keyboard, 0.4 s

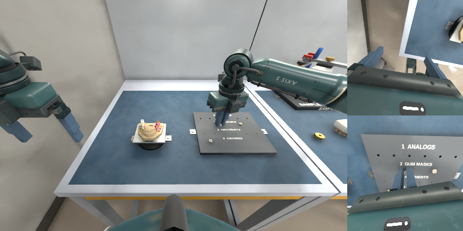R 167 323 347, 0 100 0, 97 0 25, 9. L -276 225 197, 0 100 0, 100 0 0, 110. Base. Head 0 40. Camera 348, 0 64 77, 100 0 0

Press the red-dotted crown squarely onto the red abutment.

R> r3 x9
